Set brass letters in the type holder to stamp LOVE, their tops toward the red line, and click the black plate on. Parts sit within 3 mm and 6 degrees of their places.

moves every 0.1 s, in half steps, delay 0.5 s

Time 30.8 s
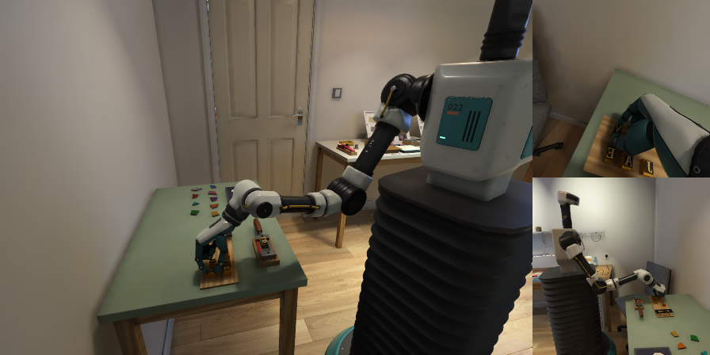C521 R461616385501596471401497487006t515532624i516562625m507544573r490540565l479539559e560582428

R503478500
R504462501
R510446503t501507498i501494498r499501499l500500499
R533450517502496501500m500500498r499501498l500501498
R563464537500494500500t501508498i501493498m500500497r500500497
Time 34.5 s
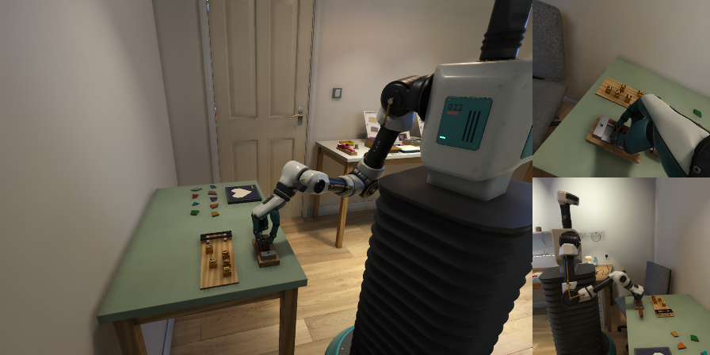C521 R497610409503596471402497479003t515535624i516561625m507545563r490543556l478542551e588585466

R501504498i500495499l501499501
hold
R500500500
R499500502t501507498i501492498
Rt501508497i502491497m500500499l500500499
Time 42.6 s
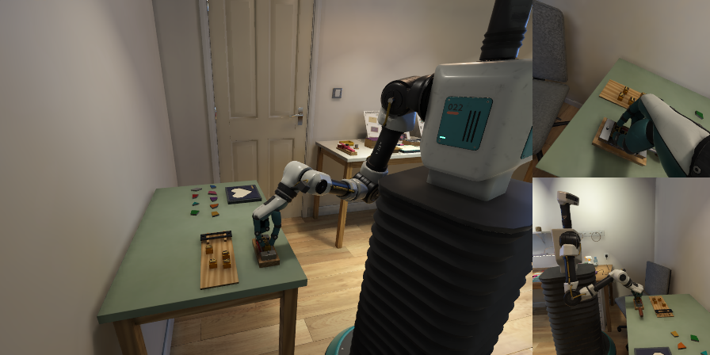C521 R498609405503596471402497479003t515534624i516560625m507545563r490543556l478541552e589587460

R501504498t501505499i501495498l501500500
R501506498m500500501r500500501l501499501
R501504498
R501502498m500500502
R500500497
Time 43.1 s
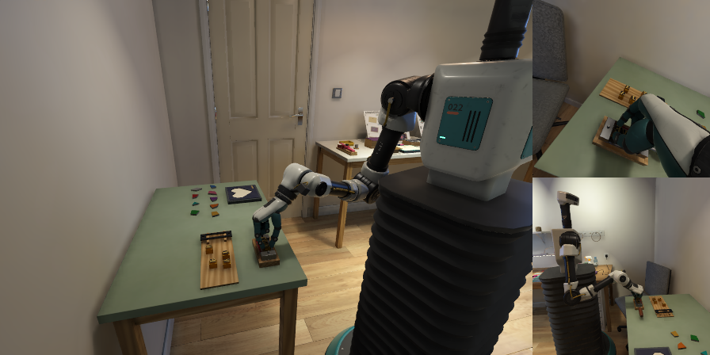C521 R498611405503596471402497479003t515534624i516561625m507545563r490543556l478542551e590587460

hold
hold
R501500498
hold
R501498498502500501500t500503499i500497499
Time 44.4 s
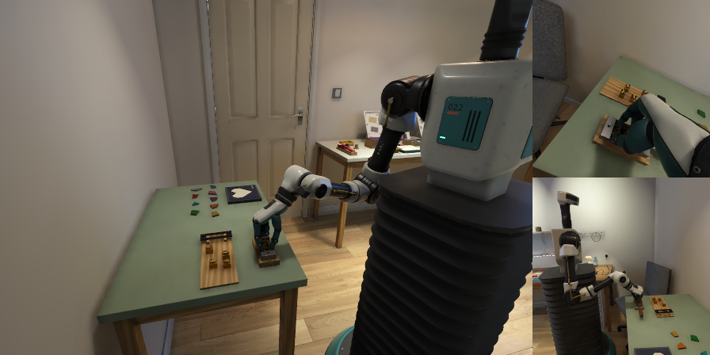C521 R498612406502596473402497479006t515532624i516563625m507545565r490542557l478541552e591588458

R455488525496548499500m500500503l501500502
R440496533494566498500r500500502
R430496540493578499500r500500502
R425498542493584502500m500500501l500500501
R421498544493588502500l500500501
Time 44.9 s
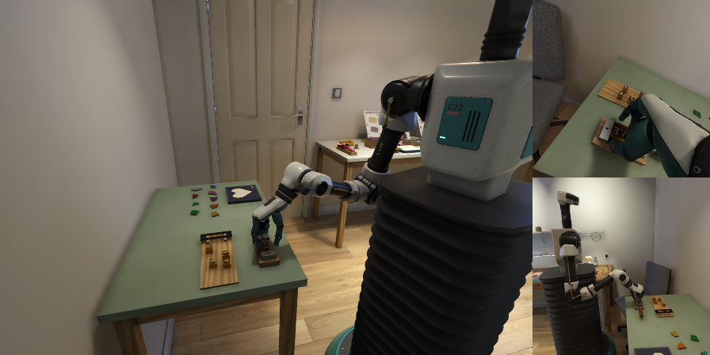C521 R497608406502596472401497484025t515519624i516574625m506544572r490540562l478539557e589588458

R420500542495588503500r500501501
R421502541493586505500
R425506539495584506500
R427508537495584506500
R437508531498572506500
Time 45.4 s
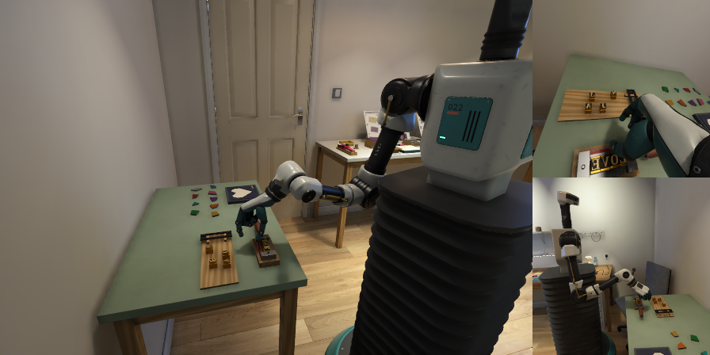C521 R481608415485594470409498541025t515519624i515574625m506544574r490539565l479539559e580588447

R454506524499552504500
R474502515500532503500
R491498508
hold
hold
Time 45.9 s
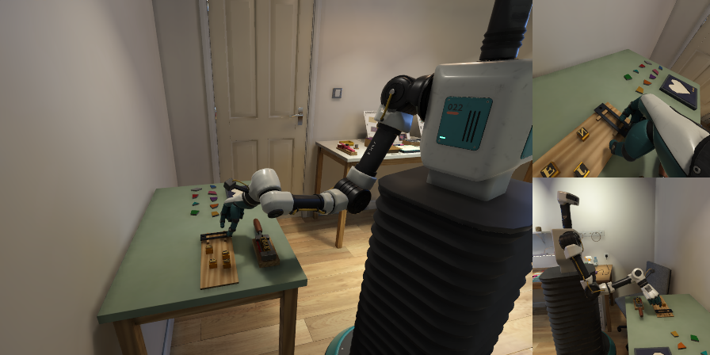C521 R461610425465592484458500591025t515519624i515574625m506544574r490540566l479539559e562583434

hold
R501504498
R501514498
R501522498
R501526498499500502500
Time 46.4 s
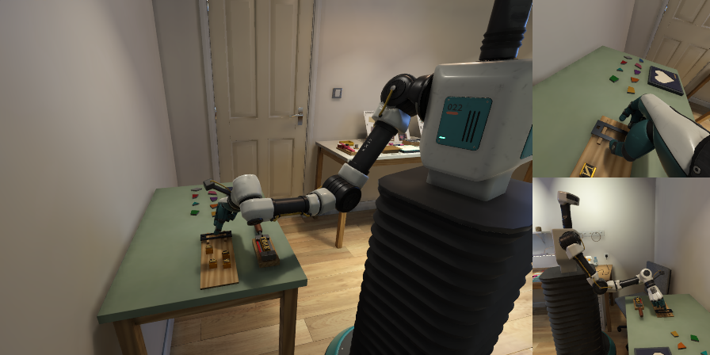C521 R456611428461591491476500597025t515519624i515574625m506544574r490540566l479539559e557581431

R503522500
R503514500
R503506500
hold
hold
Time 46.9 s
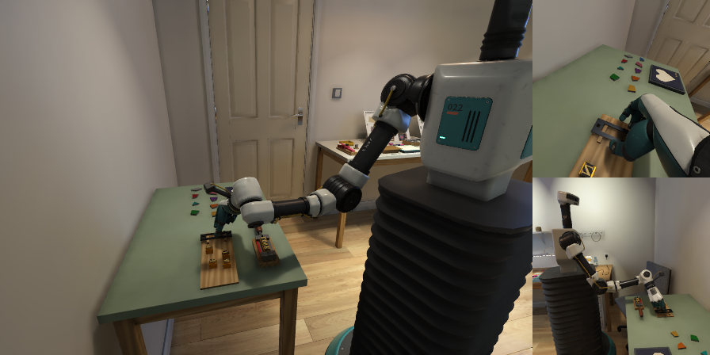C521 R456614428461591491476500597025t515519624i515574625m506544574r490540566l479539559e558581431

hold
hold
hold
R501494498
hold
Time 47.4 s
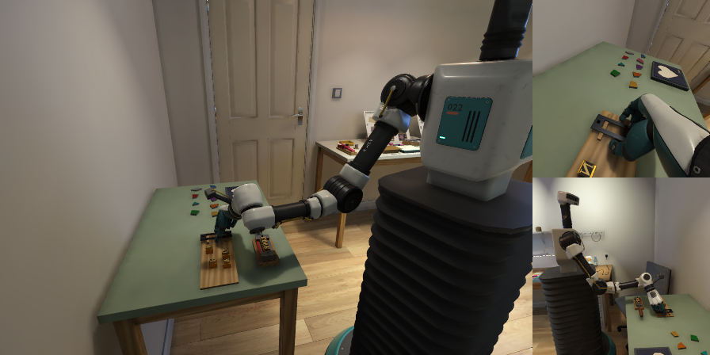C521 R456618428460591490476500597025t515519624i515574625m506544574r490540566l479539559e558581431

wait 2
R503498500t500505500i500496500
R503500500
Rt500505500i500496500
R503498500t500504500i500496500
Rt500504500i500496500
R503494500t500499500i500496500
R503480500t500504499m500500499
R503464500t501510498i502491498m500500497r500500497l500500498
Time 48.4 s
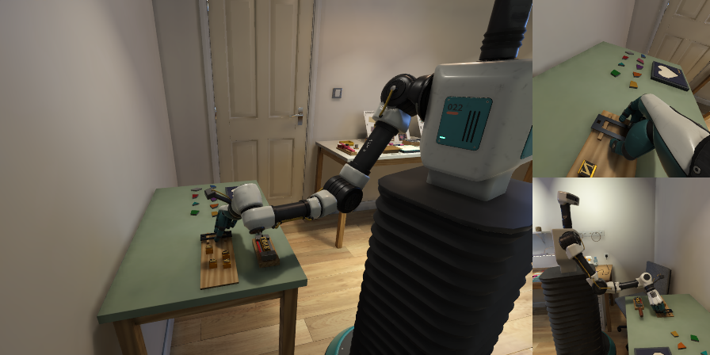C521 R456618428460591490476500597019t515523624i515571625m506544574r490540566l479539559e558581431

R508452496500494500500t501516496i502487496
R516452493500484500500t501514496m500500497r500500497l501500497
R536468488500462500500t501515496i501486496m500500497r500500497
R554482483500442500500m500500497l501501498
R569494477500424500500m500500497r500500497l500500498
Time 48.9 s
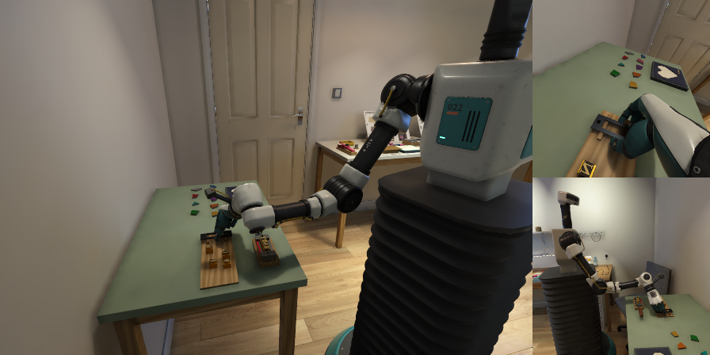C521 R456615428460591490476500597016t515525624i515569626m506544573r490540565l479539559e558581431

R574496471500416500500m500500497r500500497l500500498
R578496469500412500500
R578496466500412500500m500500497r499501497l500501498
R575498467500412500500
R574500465500410500500
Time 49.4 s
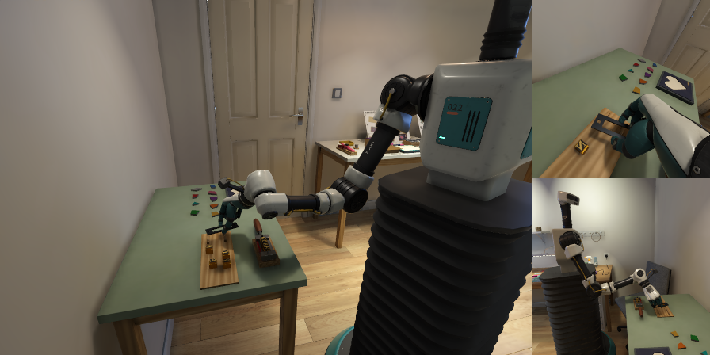C521 R467609424468591475438500578015t515526624i515568625m506544568r491540560l479540555e569586441

R572500467498414499500m500501498r500501499l500501498
R567500467498420499500
R554500473498438499500
R537500481498458499500r500502499
R519500490498476499500
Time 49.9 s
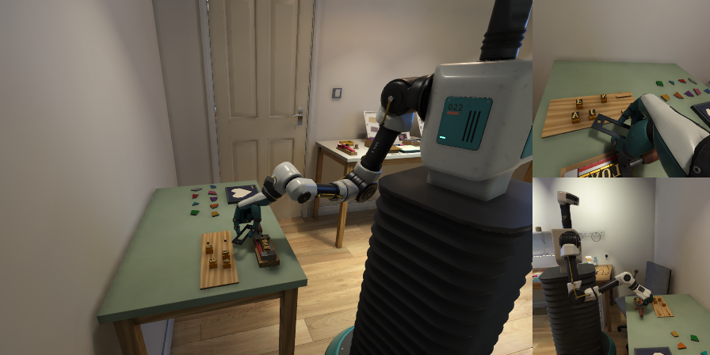C521 R484609417490592461403499523015t515526624i515568625m506544564r490541557l478541552e583585465

hold
R500498497
hold
hold
R500500497
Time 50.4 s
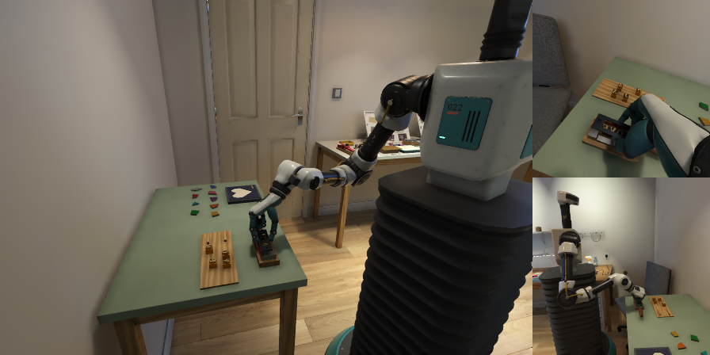C521 R497610411510591461403500476015t515526624i515568625m506545563r490543556l478542551e583578479

R500504497
R501506496500502500500
R500506497
R500504497
R500504497
R501504498
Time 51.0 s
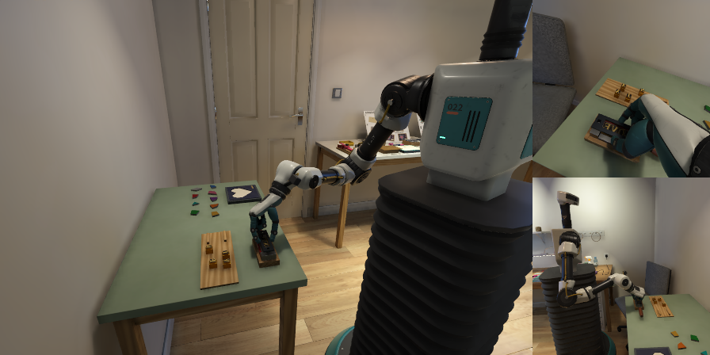C521 R497610411510591461403500476015t515526624i515568625m506545563r490543556l478542551e583578479

R501504498
R503506500
R501506498
R501508498
hold
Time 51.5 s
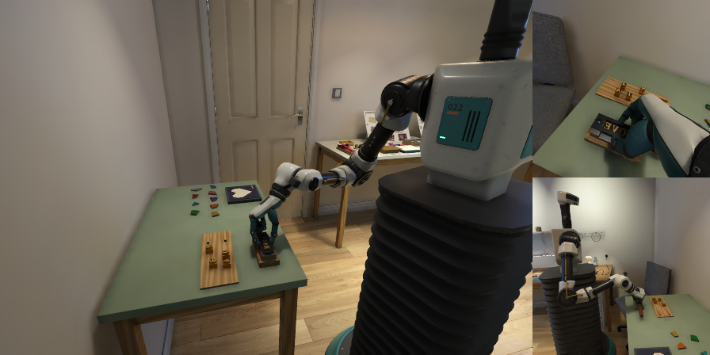C521 R496612411509591460403500477015t515526624i515568625m506545563r490543556l478542551e584579478

hold
Rt500510498
hold
hold
hold
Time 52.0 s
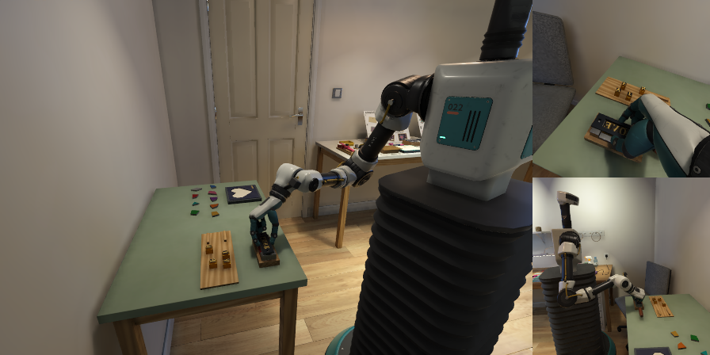C521 R496613411509591460403500477014t515527624i515567625m506545563r490543556l478542551e584579477

hold
hold
Rt500511497i502491498
Rt500505499i501495499
Rt500499500i499500500
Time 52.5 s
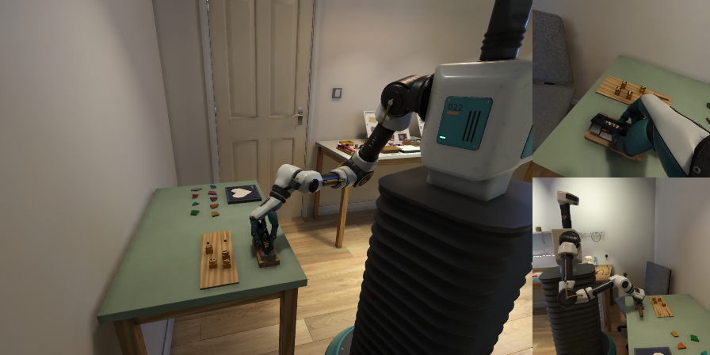C521 R497613411510591460403500477007t516531623i515563624m506545563r490543556l478542551e584579477

Rt500498500i499502500
Rt500496500i500504500
hold
hold
hold
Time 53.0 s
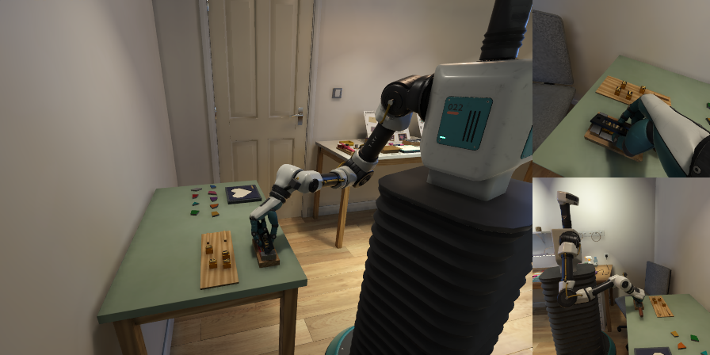C521 R497613411510591460403500477007t516531624i516562624m506545563r490543556l478542551e584579477

hold
hold
hold
hold
hold
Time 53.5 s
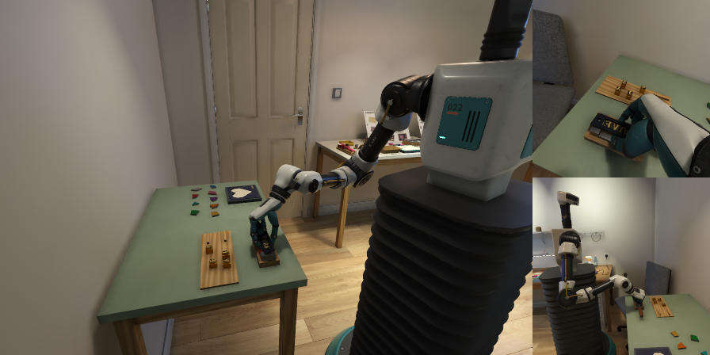C521 R497613411510591460403500477014t516527624i516567624m506545563r490543556l478542551e585579477

R500498497
hold
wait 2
Rt500494500i500505500m500499504r500498504l500499503
Ri500507501m500498507
Rt499494501m500498507r500498507l501498506
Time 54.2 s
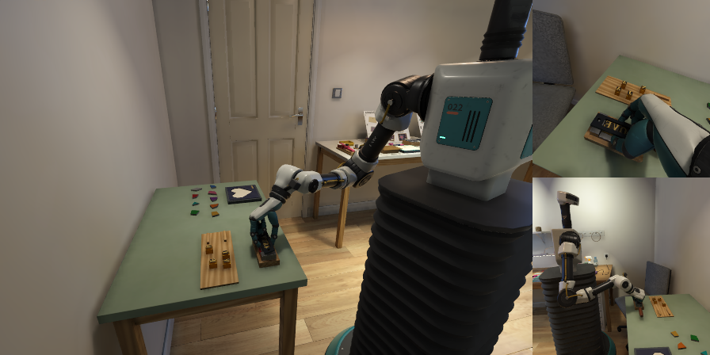C521 R496613411510591460403500477014t516527624i516567624m506545563r490543556l478542551e584580477

Rm500500506l501499503
Rm500501505r500500504
Ri499500500r500500502l500500502
Rr500500502
hold
Rr500500501l500500502
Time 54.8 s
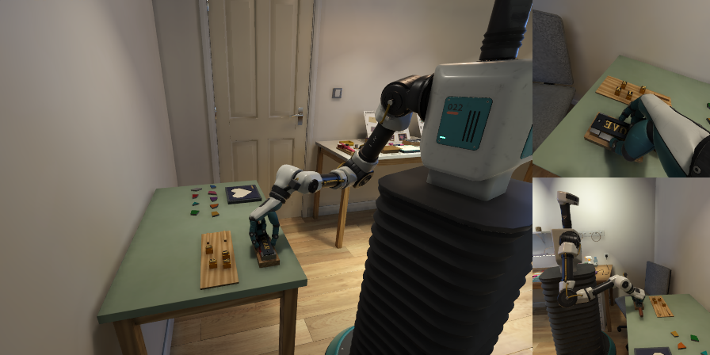C521 R496613411510591460403500477022t515521624i516573625m506542570r490541562l478540555e584580477

Rt500506500i500495500
R498494499501500496500
R498492499502500494500t500506500i500495500
R498492499t500505500i500495500
Rt500500499i500495500
R501496498t501503499i501497499
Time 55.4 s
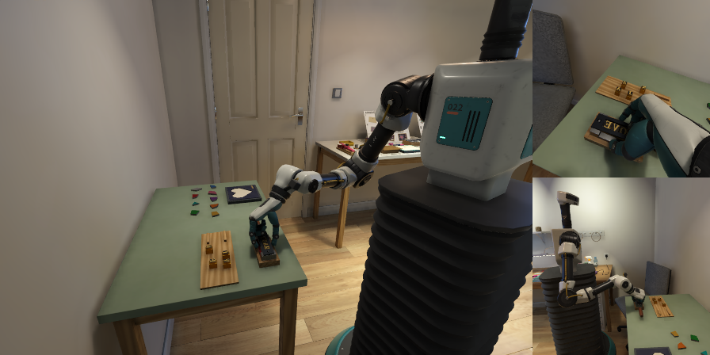C521 R496613411510591460403500477022t515521625i515573625m506544574r490541565l478539559e584579477

Rt501508498i501494498m500500498r500500499l501500499
Rt501511498i501493498m500500497r500500497l501500497
Rm500500497
Rt500505499i501495499m500500497r500500497l501500497
Ri501496499m500500497r500500497l501500498
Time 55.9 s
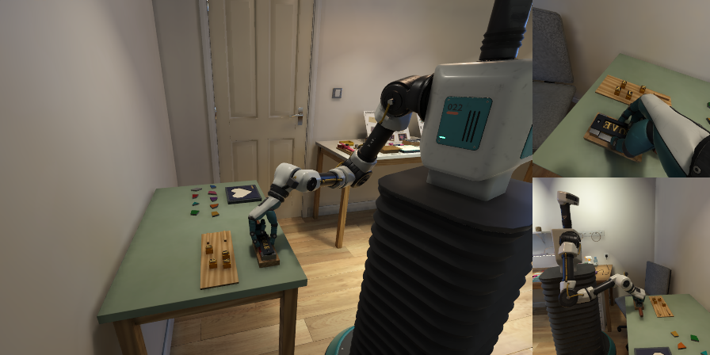C521 R496613411512591461403503477016t515525624i515568626m506544574r490541566l478539559e583579477

Ri500496499m500500497l500500498
Rt500504499m500500497r500500497l500500498
Rt500502500i499500500m500500497l500500498
Rt500501500m500500499r500500499l500500499
R500498500499500502500t500500499i501500500m500500502r500500502l500500501
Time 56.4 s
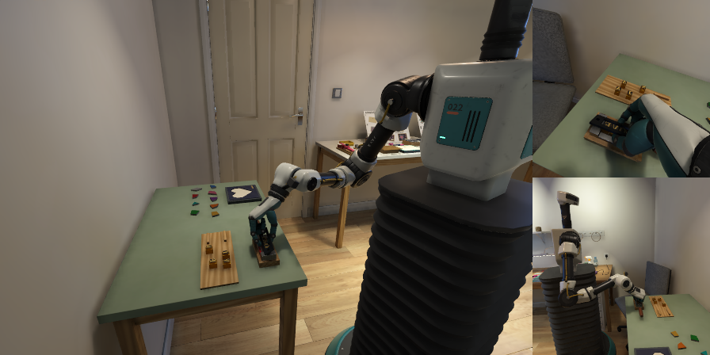C521 R496613411512591461403503477006t515532623i516562624m507544569r490541562l479539556e583579477

R502498501499500504500t500498500i501502500m500500502r500500502
R502498501499500504500t500496500i500504500
Rt500491501i500508501m500500502r500500502l500500502
Rt500491501i499509501m500499503
R503498497i499507501m500500505r499500503
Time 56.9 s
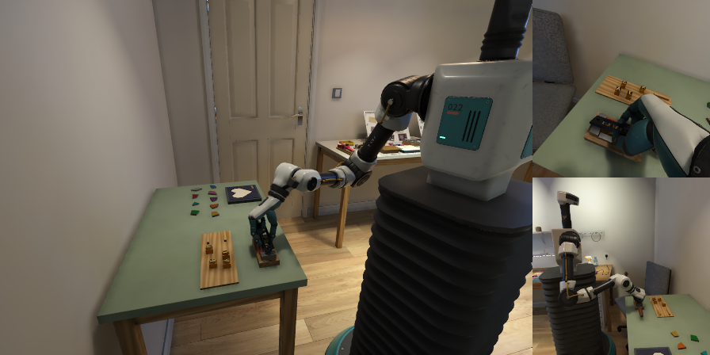C521 R496612411512591461403502477006t515532623i516562624m507544567r491540559l479540554e583579477

Rt500497500i499504500l500500502
Ri500501500m499501503r500500502
Rt500499500r500500502l500500502
Rr500500502
Rl501500501
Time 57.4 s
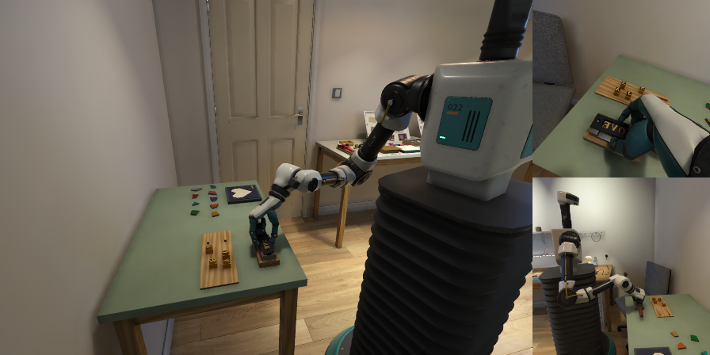C521 R496612411510591460403500477021t515522624i515572625m507543571r490540563l479540556e584579478

Rl501500501
R501496498t500501500
R500492497503500503500t500506499i500495499r500500499
R498486496508500506500t500501500i499500500r501500500
R495480493512500510500t500507499i500493499m500500499r500500499l500500499
R492476491518498513500t500498501i500501501m500500501r500500501l500499500
R485482490520498514500
R482490490517500511500m500500501l500500501
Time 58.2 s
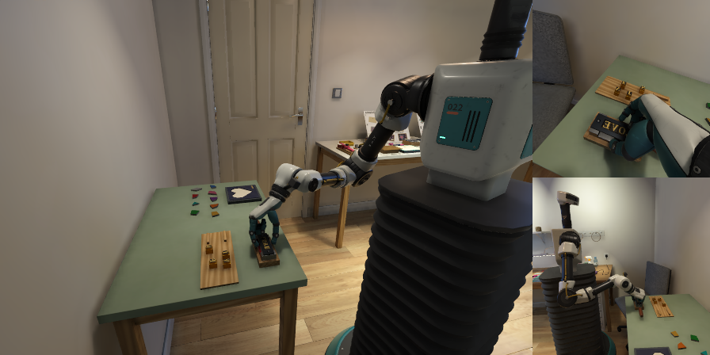C521 R496612411510591461403500477023t515521624i516573625m506544574r490540566l479539559e584579478

R488500493510500506500t500498500
R495506496505500504500
R501512498
R503516500r500500499
R504522498
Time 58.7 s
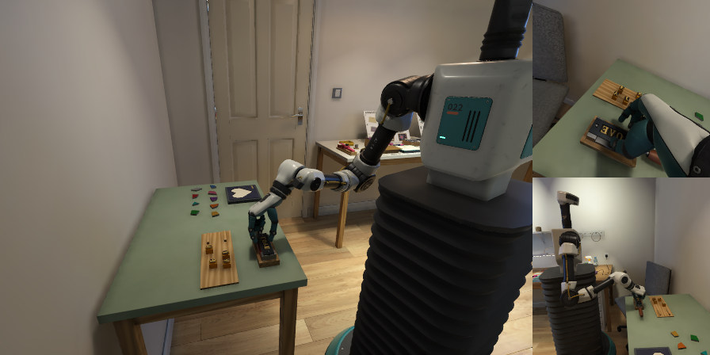C521 R494609410501596472403494476021t515522625i516572626m506544574r490540566l479539559e585584468

R504528498
R504532498
R503536500
hold
hold
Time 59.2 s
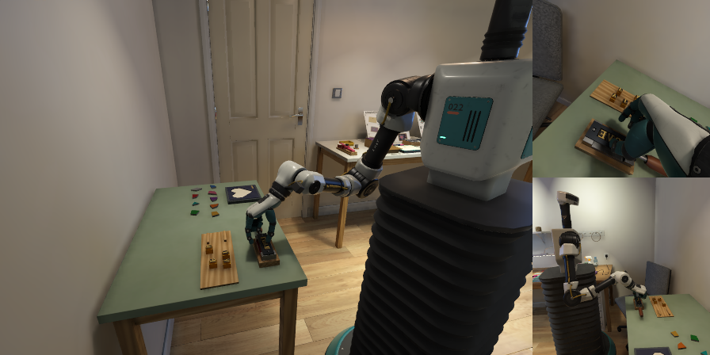C521 R493610410499597475403492475022t516522624i516572626m506544574r490540566l479539560e585585465

R500524497t498497502
R500514497
R498502496
R500492497t497497502
R508490499500500497500t497497501
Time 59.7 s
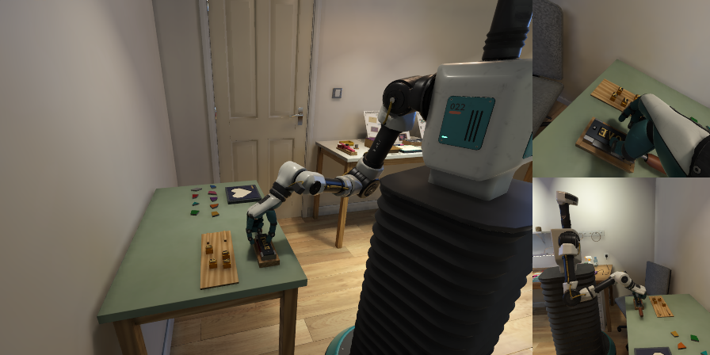C521 R493610410499597475403493475020t516523623i516572626m506544574r490540566l479539560e585585465

R519492503501500496500
R521502502502500491500t500501499
R518510500502500491500t501502499
R511516499
R504516498
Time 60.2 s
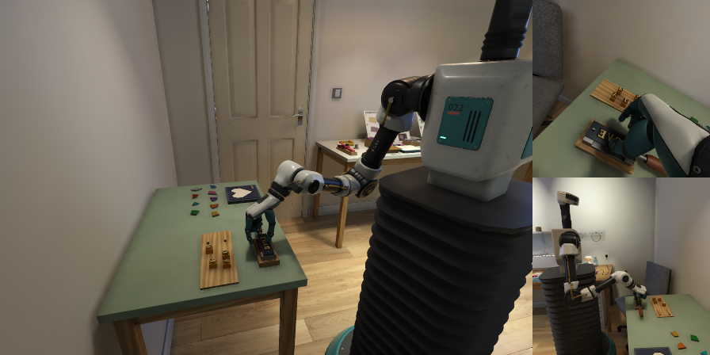C521 R492609410500597475403494475023t515520626i516572626m506544574r490540566l479539560e584585466

Rt501500500
hold
hold
R501502498t500506500i499494500
R501504498
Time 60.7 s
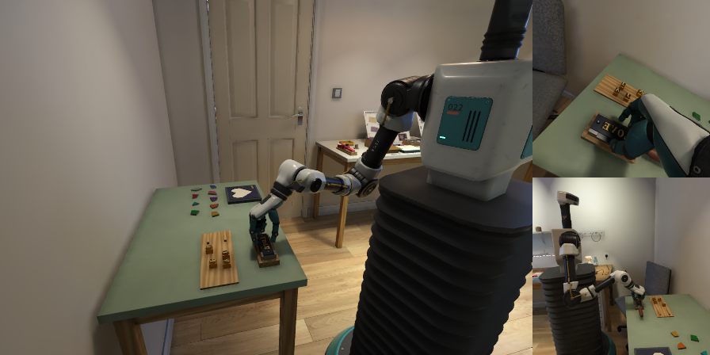C521 R496611411506597477403500475022t514521625i516572626m506544574r490540566l479539560e586585466

Rt500506500i500494500
Rt500503499i500497499
Rt501508498i501492498m500500499l500500499
Rt501513497i502487497m500500497r500500497l501500497
Rt501516496i502484496
R501496498i502485496m500500497r500500497l501501497
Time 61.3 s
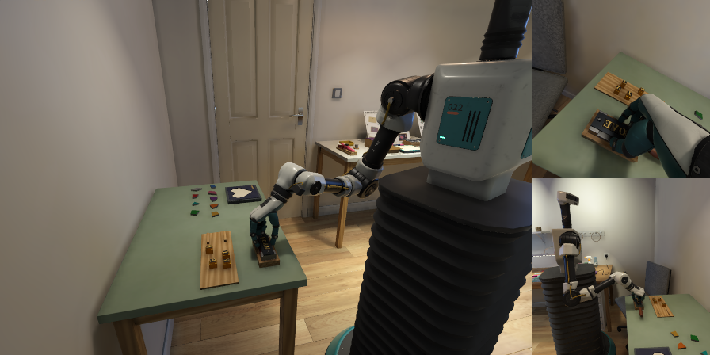C521 R496613411506597476403500475017t515524625i515569626m506544574r490540566l479539560e586585466

R501494498t501516496m500500497r500500497l501500497
Rm500500497r500500497l500500498
Rm500500497r500500497l500500498
R501494498500502500500
Rm500500497r500501497l500501498
hold
Rm500500497l500501498
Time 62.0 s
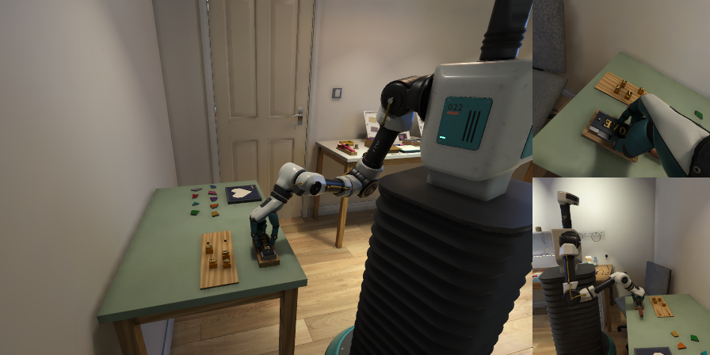C521 R496613411506597477403500475015t515525625i515567626m506544570r490540561l479540555e586585466

Rm500501497r499501499
hold
R501496498t501508498i501492498m501500500
R500498497503500500500t500501500i500499500m500499502r501499500l500500501
Rt500498500i500502500
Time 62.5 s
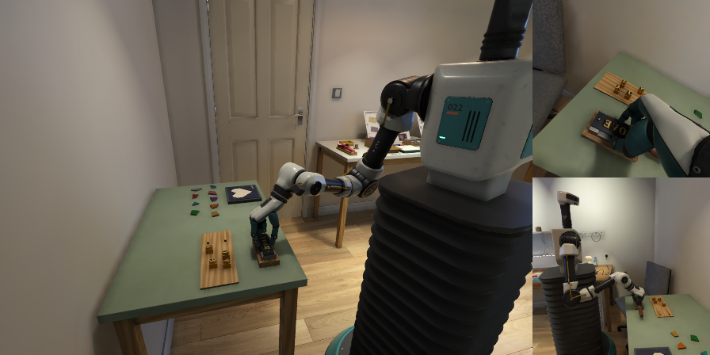C521 R496613411506597476403500476015t515525625i515567626m506544565r491541558l479540553e586585466

R501498498504500501500t500496500i500504500
R501492498502500501500t500491500i500511500m500500502r500500502l500500501
R501484498497500500500t500479499i500521499m500500506r499500504l501498503
R501470498t500471499i500529499m500500506r500499504l500499503
R502458501t500474498i500525498m500500506r500500506
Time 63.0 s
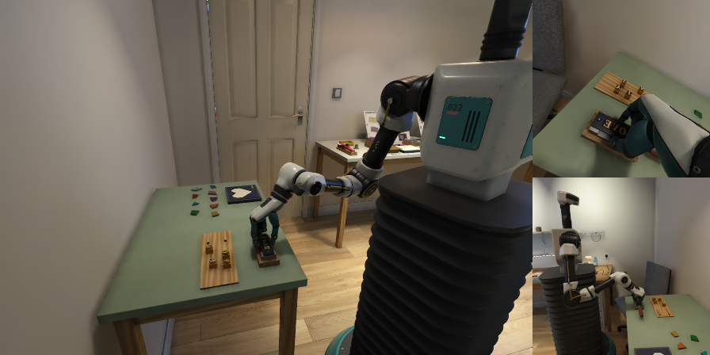C521 R496613411506597477403500476018t515523625i515568626m506544565r491541557l478541552e586585464

R501448498i500516498m500500504r500500504l500500502
R501444498r499501503
R500440497498500499500r499500502l500500502
R500440497
R501442498r500500501l500500502
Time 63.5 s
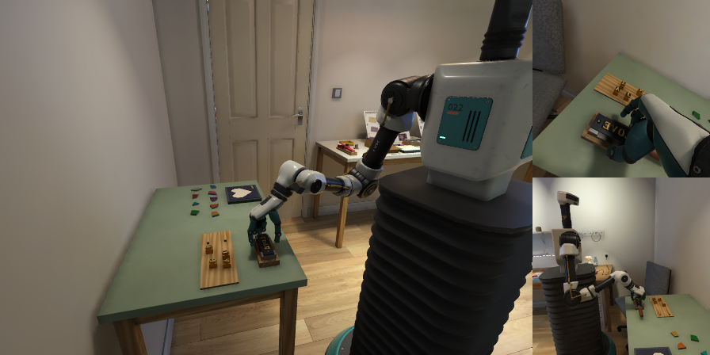C521 R496609411505597477403500476057t515498625i515596626m506543571r491540561l478540555e584584467

R501446498498500499500
R501456498l501500501
R500472497
R503486497l501499501
hold
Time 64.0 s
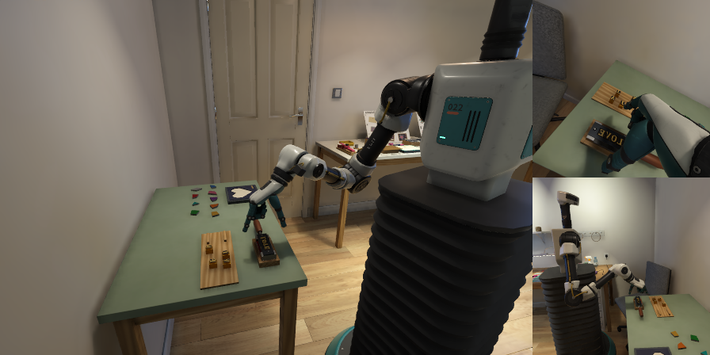C521 R496596411506597476403500476072t515488623i515606623m506543574r490540566l478540558e577581471

hold
hold
hold
hold
hold
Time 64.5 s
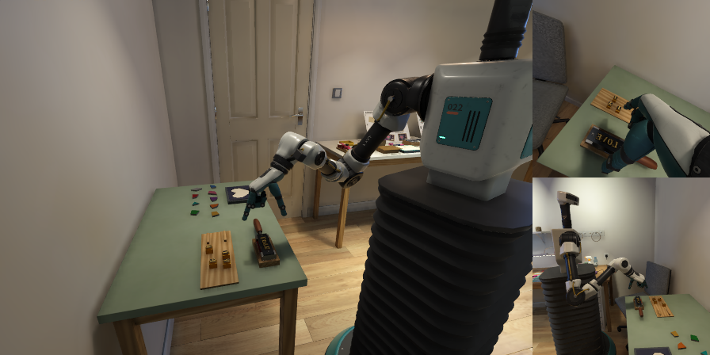C521 R496589411506597475403500476072t515488623i515606623m506543574r490540566l479539560e573578474

hold
hold
hold
hold
hold
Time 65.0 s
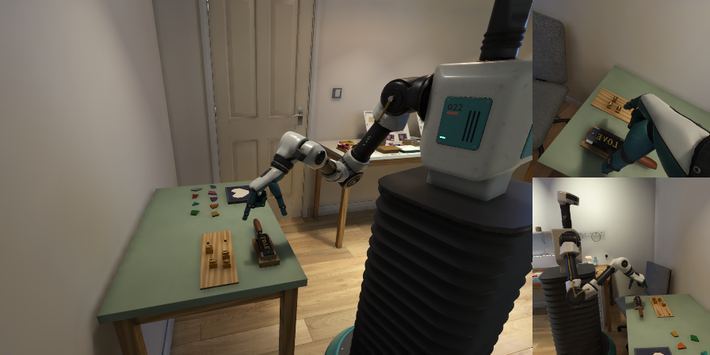C521 R496589411506597475403500476072t515488623i515606623m506543574r490540566l479539560e573578474

hold
hold
hold
hold
hold
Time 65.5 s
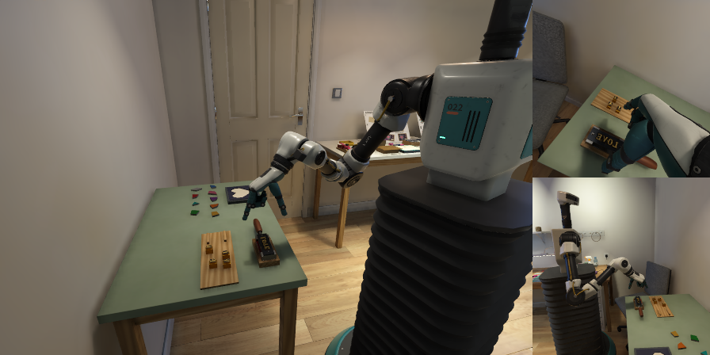C521 R496589411506597475403500476072t515488623i515606623m506543574r490540566l479539560e573578474

done
